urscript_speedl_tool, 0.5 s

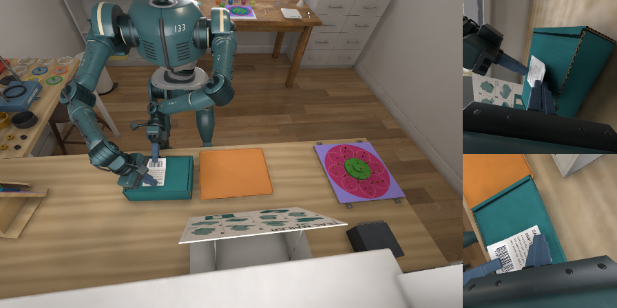R -241 679 360, 42 91 6, -12 12 -98, 0. L -256 683 462, 6 42 -91, -3 91 42, 0. Base. Camera 774, 5 80 59, 100 -6 0

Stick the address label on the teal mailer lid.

speedl(in_tool([-0.008, 0.000, 0.020, 0.00, 0.00, 0.00]), a=5) # right
rq_move(255) # right
speedl(in_tool([0.000, 0.002, 0.001, -0.01, -0.01, 0.01]), a=5) # left
rq_move(225) # left
set_base([0.000, 0.000, 0.000])
